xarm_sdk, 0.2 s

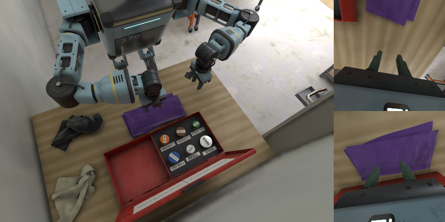R 456 -87 903, 1 1 -100, 0 100 1, 55. L 439 160 929, -1 0 -100, -100 0 1, 41. Base. Camera 840 -246 1690, -38 24 -89, 44 89 5
right.set_servo_cartesian([456.5, -87.5, 902.6, 179.4, 0.4, -179.9])
right.set_gripper_position(428)
left.set_servo_cartesian([438.8, 160.4, 929.1, 179.6, 0.1, -90.1])
left.set_gripper_position(314)
base.move(0.0, 0.0, 0.0)

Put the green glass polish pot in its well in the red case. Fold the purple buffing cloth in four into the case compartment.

right.set_servo_cartesian([458.7, -83.8, 870.9, 179.4, 0.5, -179.9])
right.set_gripper_position(390)
left.set_servo_cartesian([438.8, 160.4, 928.9, 179.6, 0.1, -90.1])
base.move(0.1, 0.0, 0.0)
